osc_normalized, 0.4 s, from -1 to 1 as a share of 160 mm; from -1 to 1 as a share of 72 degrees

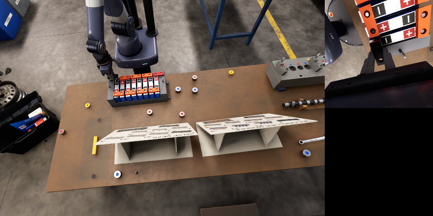R 299 -99 989, 1 0 -100, 100 0 1, 23. Base. Camera 925 194 1756, -44 -2 -90, 8 99 -7

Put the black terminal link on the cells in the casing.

[0.001, -0.011, -0.004, 0.000, 0.000, 0.000, 0.99, 0.000, 0.000, 0.000]
